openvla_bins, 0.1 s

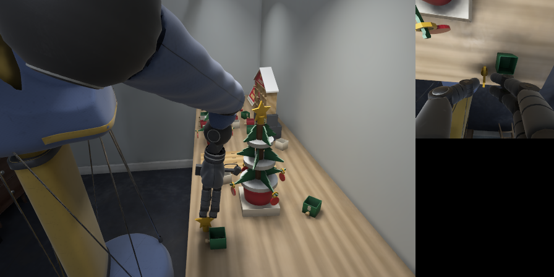R -2 218 737, -11 90 42, 5 43 -90, 20, tips 0 -22 177, 15 21 178, -15 21 178. Base. Camera 611, -6 -90 -43

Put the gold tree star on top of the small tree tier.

127 136 132 128 128 128 34 128 128 128 128 128 128 128 128 128 128 128 128
